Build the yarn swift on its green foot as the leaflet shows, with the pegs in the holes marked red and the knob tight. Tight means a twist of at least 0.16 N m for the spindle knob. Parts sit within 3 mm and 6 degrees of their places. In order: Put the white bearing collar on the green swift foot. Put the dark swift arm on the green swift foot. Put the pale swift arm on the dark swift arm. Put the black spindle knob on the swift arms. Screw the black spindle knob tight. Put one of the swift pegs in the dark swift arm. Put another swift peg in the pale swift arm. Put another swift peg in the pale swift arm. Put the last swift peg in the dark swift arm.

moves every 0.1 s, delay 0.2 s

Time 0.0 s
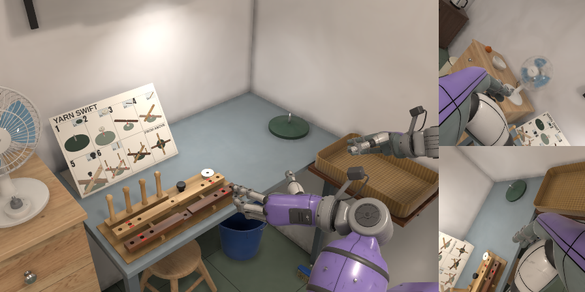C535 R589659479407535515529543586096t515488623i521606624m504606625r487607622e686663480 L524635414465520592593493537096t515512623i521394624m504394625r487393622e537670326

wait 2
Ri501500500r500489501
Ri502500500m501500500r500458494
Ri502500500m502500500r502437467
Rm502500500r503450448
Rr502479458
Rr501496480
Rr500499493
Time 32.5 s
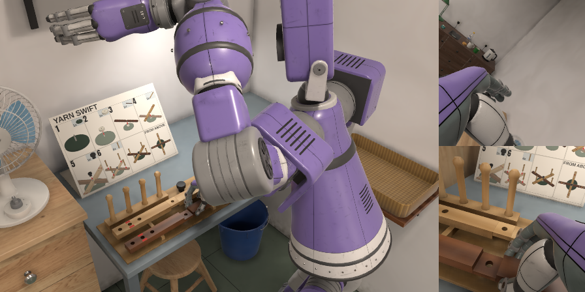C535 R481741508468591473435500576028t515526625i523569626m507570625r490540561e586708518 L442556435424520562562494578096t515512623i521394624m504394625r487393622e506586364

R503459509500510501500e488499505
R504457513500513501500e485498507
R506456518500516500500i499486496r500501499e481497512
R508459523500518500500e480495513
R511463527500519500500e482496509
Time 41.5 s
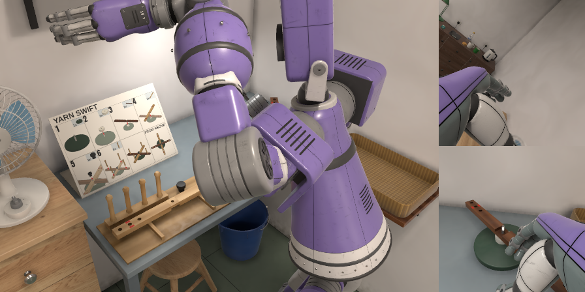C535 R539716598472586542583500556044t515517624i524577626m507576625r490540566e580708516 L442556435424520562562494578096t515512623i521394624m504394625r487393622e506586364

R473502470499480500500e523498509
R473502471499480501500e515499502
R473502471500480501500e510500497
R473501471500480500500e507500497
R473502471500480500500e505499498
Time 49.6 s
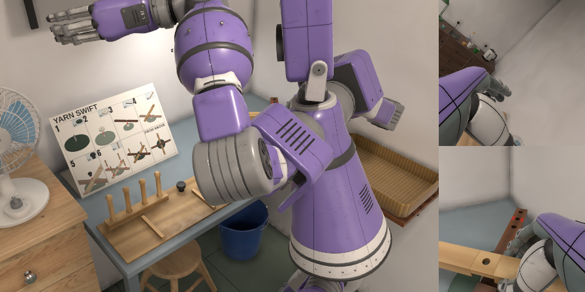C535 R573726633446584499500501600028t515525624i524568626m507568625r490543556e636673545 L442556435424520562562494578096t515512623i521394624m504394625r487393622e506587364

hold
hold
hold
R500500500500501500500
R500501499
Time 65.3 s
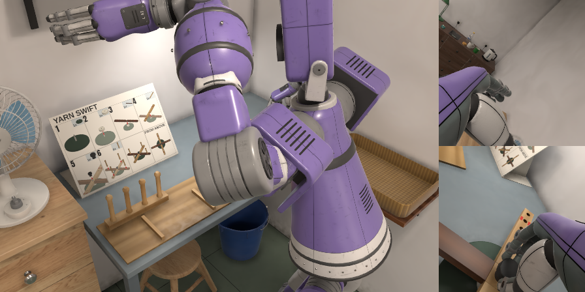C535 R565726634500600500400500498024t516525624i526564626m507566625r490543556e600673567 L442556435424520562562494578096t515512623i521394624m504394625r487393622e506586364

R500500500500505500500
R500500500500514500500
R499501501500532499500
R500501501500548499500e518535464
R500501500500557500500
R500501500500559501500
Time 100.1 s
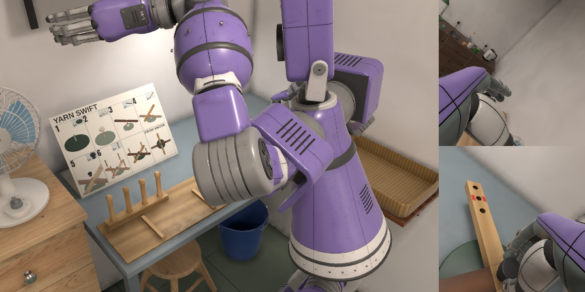C535 R565728634501600500431501572024t510527624i524566625m506568625r490541563e616683552 L442556434424520562562494578096t515512623i521394624m504394625r487393622e506586364

R501500501500550499500
R501500500500549499500t518529489r500501497
R499499499500546499500i496483494m500489496
R496499499500541500500t519527489i496481493m500493497r500501498
R494499500500538500500t519526490i496480493m501496499r500501498
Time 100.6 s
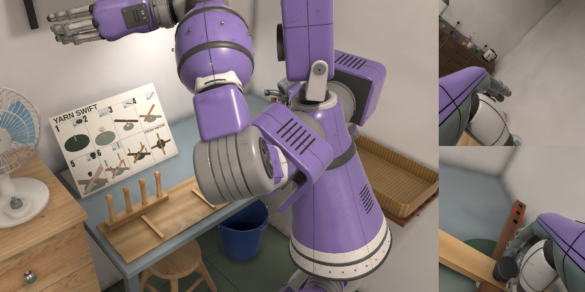C535 R567728634500600500518500598017t506531622i525566625m505561622r490541558e603693547 L443556435424520562562494578096t515512623i521394624m504394625r487393622e506586364

R492499501500536500500t512527490i496480494m500492498
R492498501500525500500
Rt513525490i497480494m500492497r500501500
hold
hold
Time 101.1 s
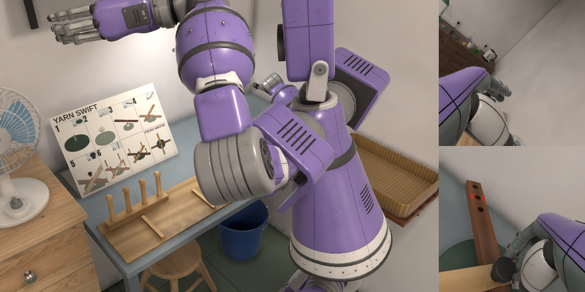C535 R567728634500600500569500573006t502539620i524564626m505557622r490542556e586694550 L443556435424520562562494578096t515512623i521394624m504394625r487393622e506586364

R492499502500501500500
R492499502499505500500
R492499502499516501500
R492499502499528501500
R492499501500534501500t514515494i495480493m499489495
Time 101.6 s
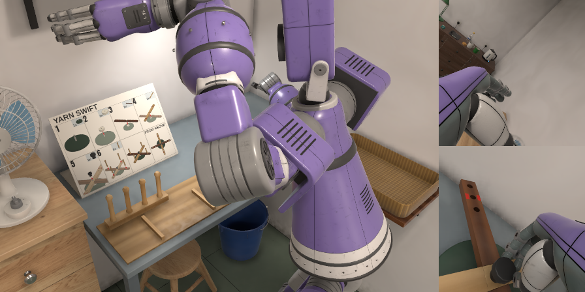C535 R567728634501600500572499570004t501541619i526563626m506557623r490543556e584693550 L443556434424520562562494578096t515512623i521394624m504394625r487393622e506586364

R491499500500533501500t515514495
R491499500499522501500m499488495
Rt515512496i496482493m500487494
Ri496481493m500486494
Ri495481493
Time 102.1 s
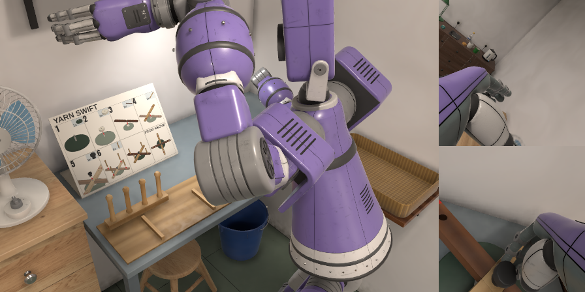C535 R567728634500600500597499525000t502552615i525559625m505558624r490543556e571686557 L443556435424520562562494578096t515512623i521394624m504394625r487393622e506586364

Rt514511497i495483494
Rt512502500i495489495m500493496r500499502
R492500501t508484506i499504499m501506500r500499505
R492501501t506471507i498513499m500513500r500497509
Rt506467509i499514500m500514501
R492501502500499501500t508459509i499512500m500511501r500499505
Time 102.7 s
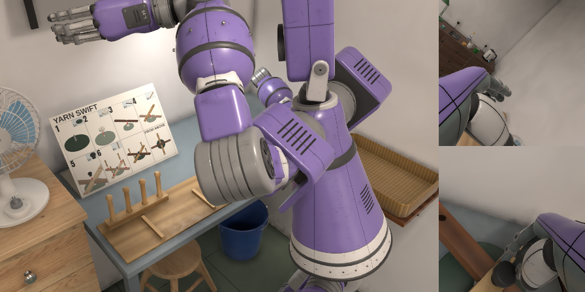C535 R567728634501600500597499525000t502553615i525560626m506560624r490542558e570685558 L443556434424520562562494578096t515512623i521394624m504394625r487393622e506586364

R493505501t512460507i499505500
Rt516470503m500502500
Rt509497501
Rt503509501
Rt499513500
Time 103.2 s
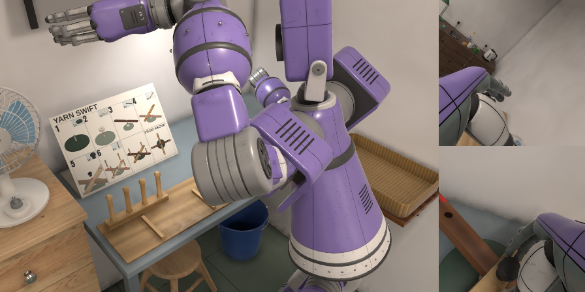C535 R565728635500600500597500526051t513508624i523575625m506575625r490540566e569685558 L442556435424520562562494578096t515512623i521394624m504394625r487393622e506586364

hold
hold
hold
R500499500500497500500
R500500500500478500500
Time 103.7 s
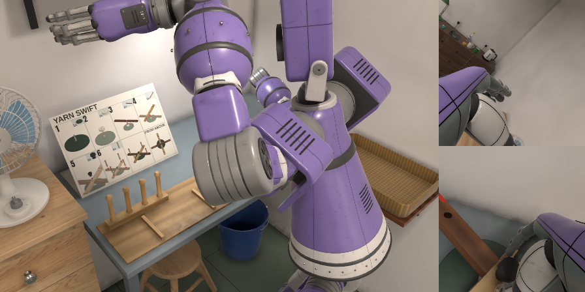C535 R565728634500600500597500526041t516518624i523575625m506575625r490540566e569685558 L442556435424520562562494578096t515512623i521394624m504394625r487393622e506586364

R501500500500456500500
R502501499500444500500
R501499500500446500500t499502500i500497500m500497500e554515481
R500499500500464500500t500504500i500495500m500495500
Rt500504500i500495500m500495500
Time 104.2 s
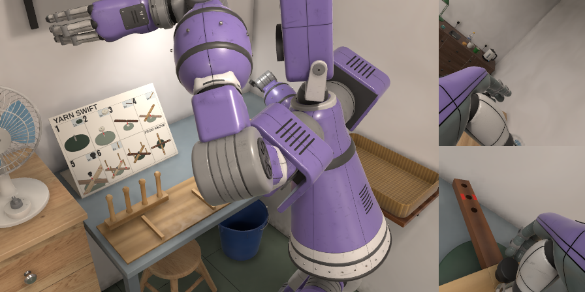C535 R565728634500600500573500569041t515519624i523575625m506575625r490540566e582693551 L442556435424520562562494578096t515512623i521394624m504394625r487393622e506586364

Rt500504500i500495500m500495500
R499500500t500504500i500495500m500495500
R500500500500501501500t500504500i500495500m500495500
R500500500500502501500t500501500i500499500m500499500
R499500500500509500500t501512497i499494498m500495497r500500499
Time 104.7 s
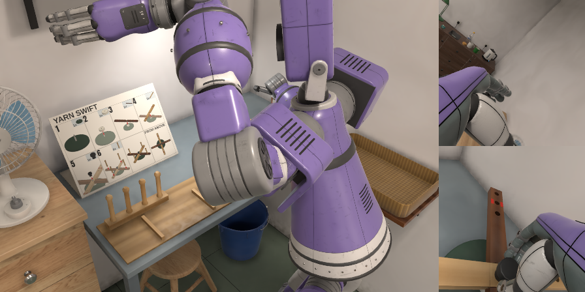C535 R565728634501600500548500588029t515524624i523568626m506568626r490540566e591694548 L442556435424520562562494578096t515512623i521394624m504394625r487393622e506586364

R499500499500516500500t502524492i499488496m500489495r500500497
R499500500500520500500t503532488i498484494m499485493
R500500500500521500500t505530489i498484495m499484494r500500497
R500500500500520499500t507530489i497484495m499483493r500500497
R501500499500517499500t510530489
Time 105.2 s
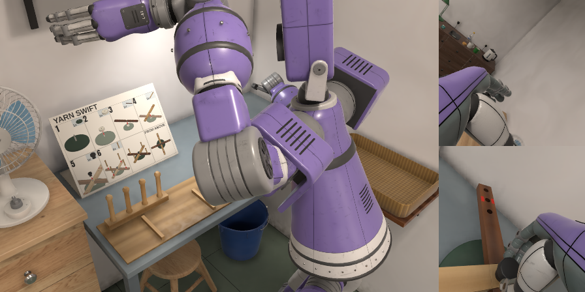C535 R565728634500600500560500580025t513526624i524567625m507567625r490540564e586694550 L442556435424520562562494578096t515512623i521394624m504394625r487393622e506586364

R501500499500511500500r500500497
Rt514530489
Rr500501497
Rt516531488
Rt513524493i498489497m499487495
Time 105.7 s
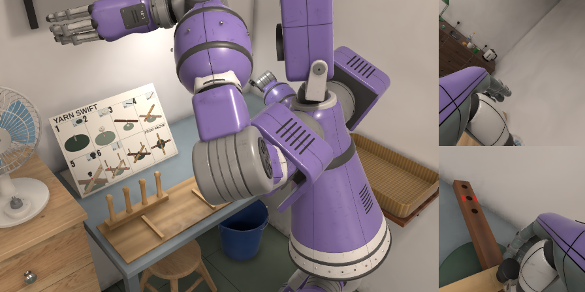C535 R565728635500600500579500561023t507527623i524564625m506567625r490541559e579692552 L442556435424520562562494578096t515512623i521394624m504394625r487393622e506586364

Rt504508499i499496499m500495499r500499501
R501500499499502500500t500499500i500501500m500501500
R501500499t500499500i499501500m500501500
R501499499t500499500i499502500m500502500
R500495499500500500500t500498500i499502500m500502500
R500489500t501494500i500505500m500505500r500500502
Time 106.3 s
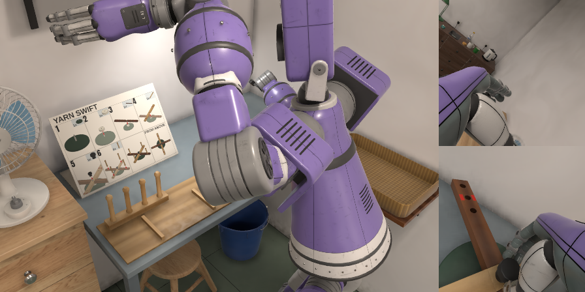C535 R565728635500600500580500560027t507525624i525566625m506568625r490540559e579691552 L442556435424520562562494578096t515512623i521394624m504394625r487393622e506586364

R500481500t504491500i500510500m500509500r500500504
R500475500t506493501i500508500m500506500r500500505
R500477500r500500505
R500484500t503499500i499501500
R500493500t502500500
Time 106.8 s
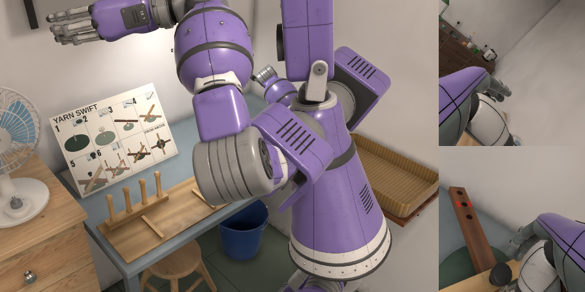C535 R565721634500600500580500560044t511517624i524577625m506577625r490540562e579690553 L442556435424520562562494578096t515512623i521394624m504394625r487393622e506586364

Rr500500501
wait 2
Rt500499500i500501500
Rt500493501i498508501m499490495
Rt500484501i495518501m499475480
Rt500477499i494521499m499469460
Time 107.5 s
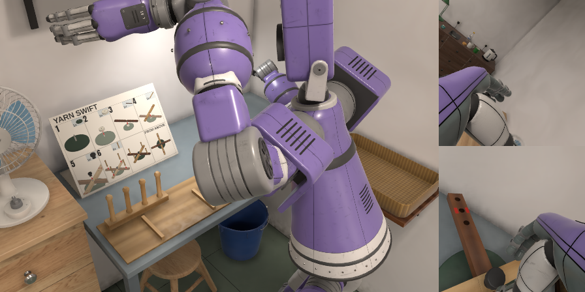C535 R565717634500600500580500560046t515516624i523578625m506577625r490540566e579689554 L442556435424520562562494578096t515512623i521394624m504394625r487393622e506586364

Rt501479498i494518497m500480462
Ri497511497m500492476
Ri498505499m501497490
Rm501499494
Ri499500500m501500495
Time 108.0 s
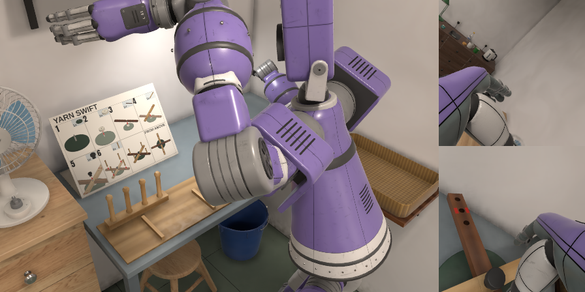C535 R565717634500600500580500560070t515489623i516604624m505544581r490540566e579689554 L442556435424520562562494578096t515512623i521394624m504394625r487393622e506586364

hold
hold
R497498497500499500500t500510501i500490501
R493496493500498501500t500515501i500484501
R486494487500495502500t500515501i500484501
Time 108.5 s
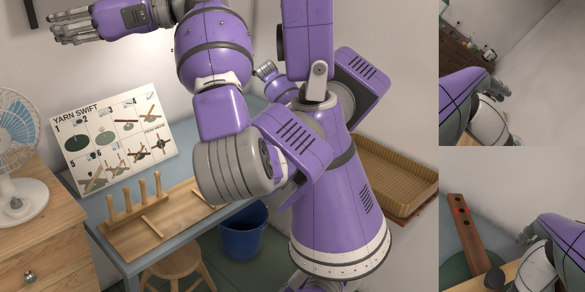C535 R565717634500600500580500560070t515488623i515605624m506543575r490540566e579689554 L442556435424520562562494578096t515512623i521394624m504394625r487393622e506586364

R479493481500492503500t500512500i500487500
R471492473500489504500t500513500i500486500e501511486
R467492468500486506500t500513500i500487500
R464494465500483507500t500512500i500489500
R462495464500482507500t500509500i500496500
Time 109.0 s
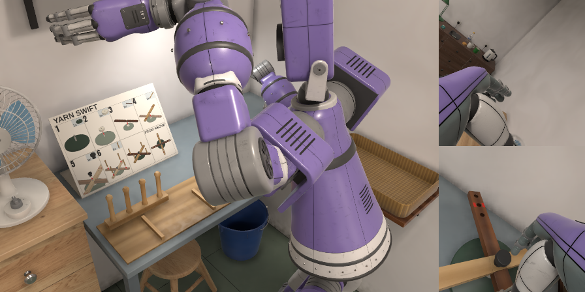C535 R556713626496600500573503568039t515509624i515582625m506543574r490540566e578693550 L442556435424520562562494578096t515512623i521394624m504394625r487393622e506586364

R461497463500481507500t500500499i500497500
R462498464500481507500t500510498i501487498m500500498r500500498
R461498464500481508500t500502500i500499500m500501500r500500501
R462498465499482508500t500510499i501492499m500500499r500500499e497508483
R461499464499482508500t499497501i499506501m500500501r500500501e497507484
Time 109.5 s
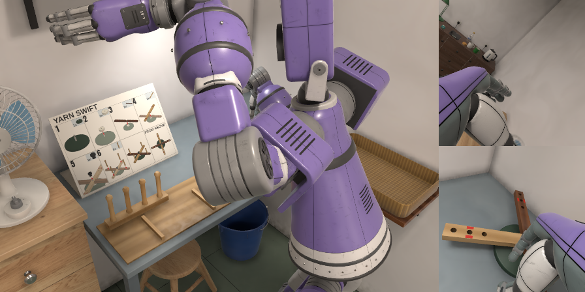C535 R535711606483599497544510589016t515524623i516566624m507543573r490540565e577700539 L442556435424520562562494578096t515512623i521394624m504394625r487393622e506586364

R462500464500482507500
R461500464500481508500t500495501
R462500465500481508500e505504493
R461501464500481508500e506502497
R462502465500482508500e503502496
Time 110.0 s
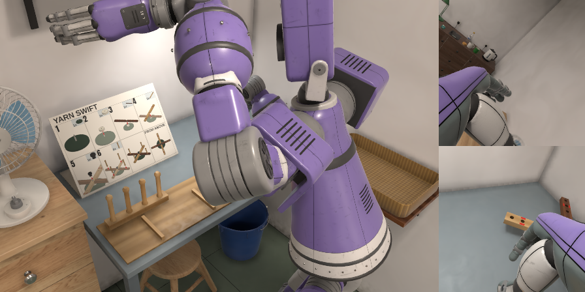C535 R516710589473596491515514598019t515523624i515571625m507543574r490540566e575703531 L442556435424520562562494578096t515512623i521394624m504394625r487393622e506586364

R461502464500481508500e503501499
R462502465500481508500e502500501
R462503464500481508500e497501497
R461503465500482508500e494501495
R460504464500482508500e495499501
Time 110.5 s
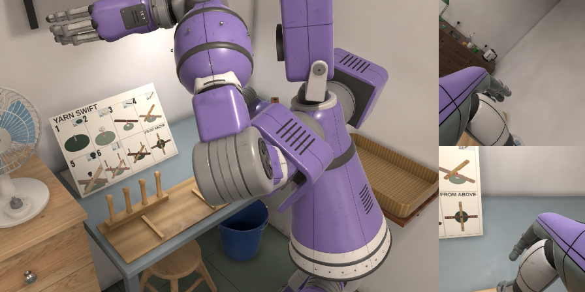C535 R494711569465591480477512597020t515522625i515571625m507543574r490540566e577704530 L442556435424520562562494578096t515512623i521394624m504394625r487393622e506586364

R461504465500482508500e495497506
R462506466500481508500e492498503
R462506466500481508500e489498500
R462509466500483507500e489495507
R464511468500484507500e488494507
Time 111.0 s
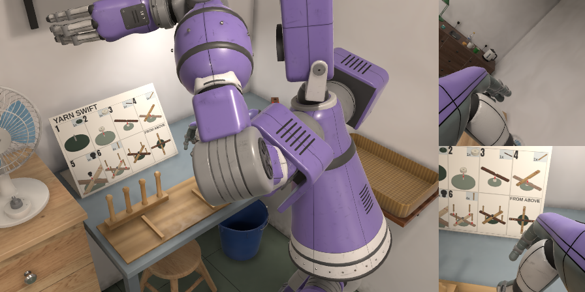C535 R474713550462587468445507583020t515522625i515571625m507543574r490540566e573704530 L442556435424520562562494578096t515512623i521394624m504394625r487393622e506586364

R470512474500487506500e488496502
R475511479500490505500e489496502
R483509485500494503500e493496506
R490507491e496497507
hold
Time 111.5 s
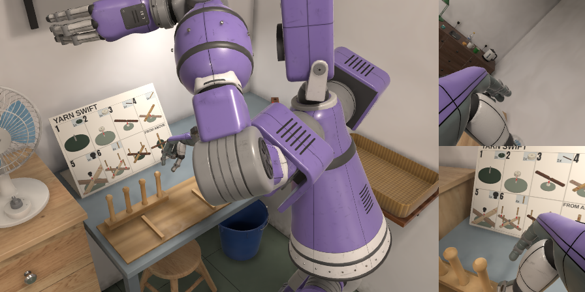C535 R458718535462583459427500568020t515522625i515571625m507543574r490540566e567701532 L442556435424520562562494578096t515512623i521394624m504394625r487393622e506586364

R499502500
R500500501
hold
R500500500
R498502498
R496505496
R494508493
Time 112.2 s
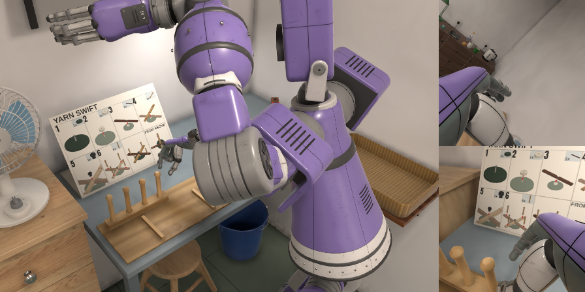C535 R456720534462583459426500567020t515522625i515571625m507543574r490540566e566701533 L442556435424520562562494578096t515512623i521394624m504394625r487393622e506586364

R492510491e495498500
R491512489500499500500e495496504
R491511491t500504500i500497500e494497502
R493508493t500506500i500495500e495499500
R496505495t500506500i500495500e497498502
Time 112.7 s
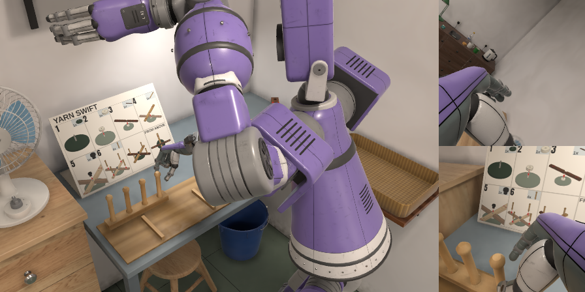C535 R453723531462583459426500567020t515522625i515571625m507543574r490540566e563700533 L442556434424520562562494578096t515512623i521394624m504394625r487393622e506586364

R498502498500501500500t500505500i500495500e499497506
Rt499505500i500495500e500497507
Rt500504500i501495500
Rt500505500i501494500
Rt500505500i500495500
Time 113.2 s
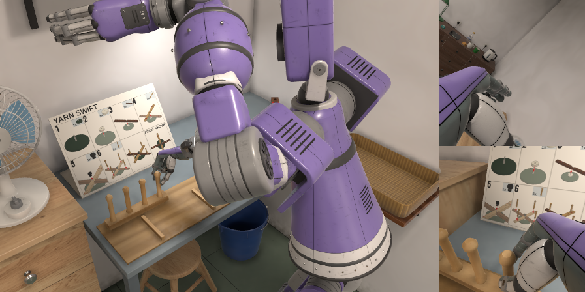C535 R451726528462583459426500567009t515530625i515564626m507543574r490540566e562699534 L442556435424520562562494578096t515512623i521394624m504394625r487393622e506586364

Rt500503500
Rt500505498i500495498r500500499
Rt501509496i502490496m500500497r500500497
R500500500t501513495i502487495
R500497500i502488496m500500497r500500497
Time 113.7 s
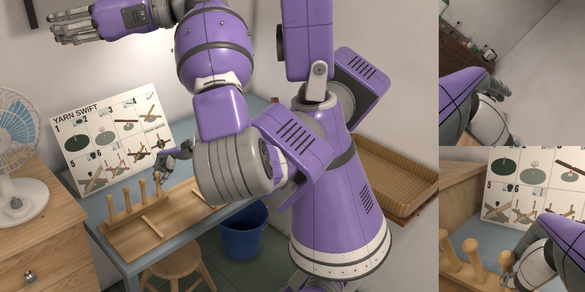C535 R451726528462583459426500567004t515533625i515560626m507543574r490540566e562699535 L442556435424520562562494578096t515512623i521394624m504394625r487393622e506586364

R500493500m500500497r500500497
R500487500m500500497
R501482501m500500497r500500497
R504476505
R508473511500501500500m500500497r500501497
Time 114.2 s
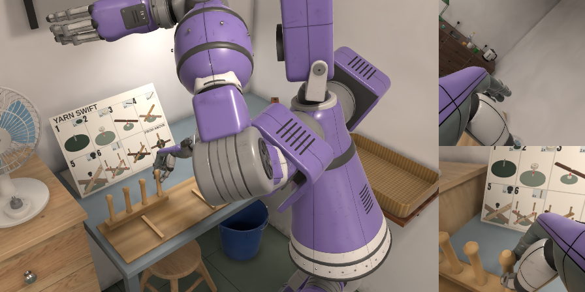C535 R451724528462583458426500567003t515534624i516559625m507544569r490540561e562699535 L442556435424520562562494578096t515512623i521394624m504394625r487393622e506586364

R515473519500504500500
R521476525500507500500
R527481532500510500500m500500497r500501498
R531485538500511500500e526497515
R534490542500513500500e530497515
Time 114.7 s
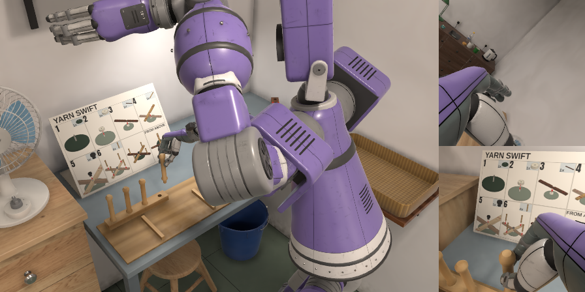C535 R456711535460583461430500571003t515534624i516559625m507544566r490541558e565697540 L442556435424520562562494578096t515512623i521394624m504394625r487393622e506586364

R535492543500514500500m500501499r500501499e530497512
R535495542500515499500e529498509
R536495544500515499500
R535496544500515500500
R535497544500515500500
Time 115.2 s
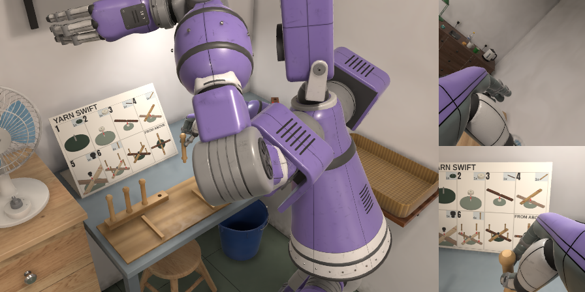C535 R473705556452583471448500586003t515534624i516559625m507545563r490543555e579696546 L442556435424520562562494578096t515512623i521394624m504394625r487393622e506586364

R536497543500515500500
R535498543500515499500
R535498543500515499500e523492505
R535498543500515500500e522492505
R536498544500515500500e520493504
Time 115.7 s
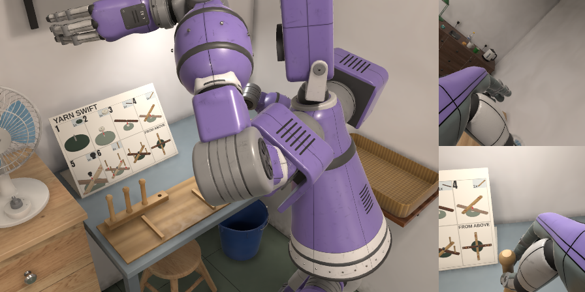C535 R492703579446583485473500596003t515534624i516559625m507545563r490543555e593694549 L442556435424520562562494578096t515512623i521394624m504394625r487393622e506586364

R535500544500515500500e517494502
R535499544500516500500e514494502
R535499543501515499500e512494502
R535501542500515499500e510495503
R535499543500515500500e508494504
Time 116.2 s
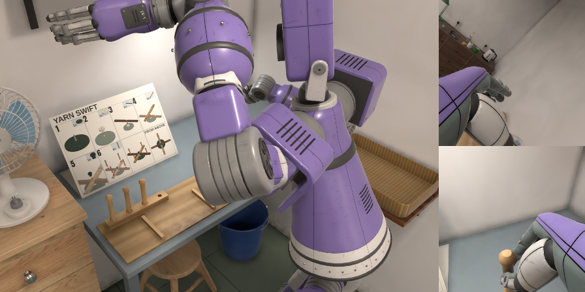C535 R510702602443582499499500600003t515534624i516559625m507545563r490543555e603690551 L442556434424520562562494578096t515512623i521394624m504394625r487393622e506586364

R535500543500516500500e505495504
R535500544501516499500e503494505
R534501543501515499500
R534501543501515500500
R534502543500515500500
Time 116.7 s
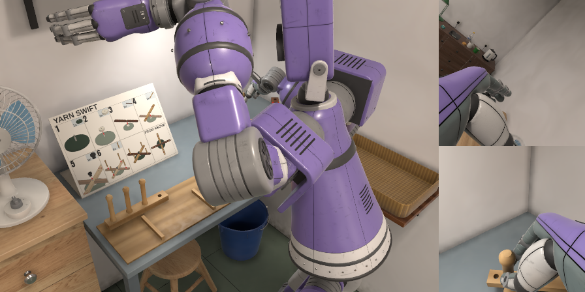C535 R526703622445583512523501597003t515534624i516559625m507545563r490543555e607687553 L442556435424520562562494578096t515512623i521394624m504394625r487393622e506586364

R534502543500515500500
R535502544500516500500e493490512
R534503543500515499500e492489513
R534503543501515499500e489488514
R533506542501514499500e487489514
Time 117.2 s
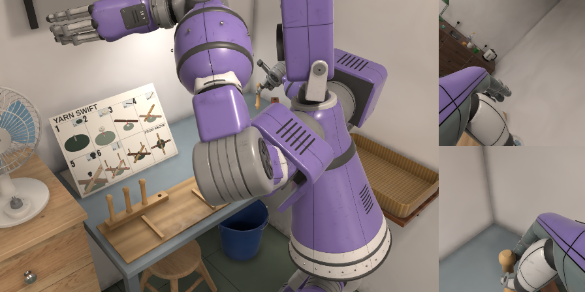C535 R546704648451583527550501586003t515534624i516559625m507545563r490543555e605684557 L442556435424520562562494578096t515512623i521394624m504394625r487393622e506586364

R531507540501513500500e485488515
R527511534500510500500e485488514
R522511528501508500500
R516510521501505499500
R509509512
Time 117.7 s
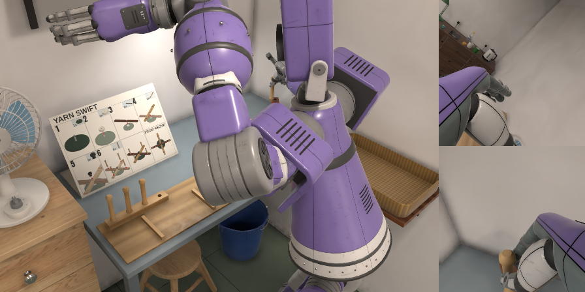C535 R561707667458583537567501574003t515534624i516559625m507545563r490543555e598677564 L442556435424520562562494578096t515512623i521394624m504394625r487393622e506586364

R504506506
R501504502500501500500
hold
hold
hold
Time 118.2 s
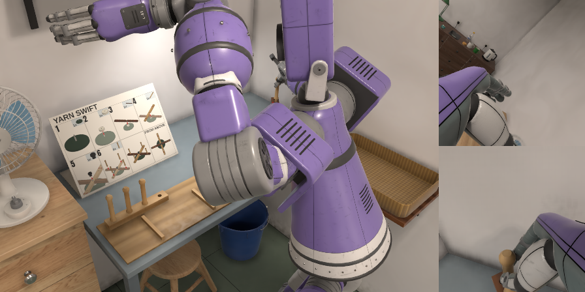C535 R568711675461583540572500570003t515534624i516559625m507545563r490543555e595675567 L442556435424520562562494578096t515512623i521394624m504394625r487393622e506586364

R500500500501500499500
R500501500
R500503500502500499500
R499505500
R499507500
